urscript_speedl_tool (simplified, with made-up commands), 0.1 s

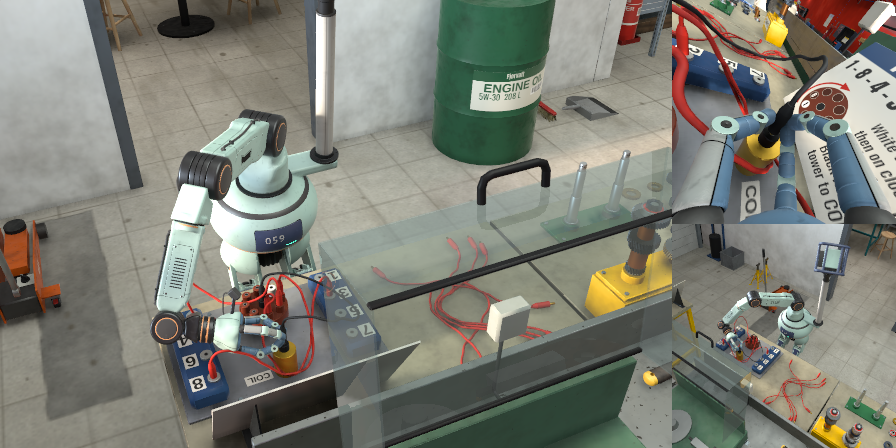R -159 1154 1101, 98 21 4, 5 0 -100, 9, tips 0 -19 147, 8 7 143, -4 7 143. Base. Camera 1280, -2 60 80, 100 3 0

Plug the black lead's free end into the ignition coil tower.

speedl(in_tool([-0.002, 0.000, -0.003, 0.01, -0.04, 0.01]), a=5)
rq_move(213)
set_thumb([0.000, -0.057, 0.017])
set_index([0.056, 0.036, 0.021])
set_middle([-0.067, 0.042, 0.022])
set_base([0.000, 0.000, 0.00])
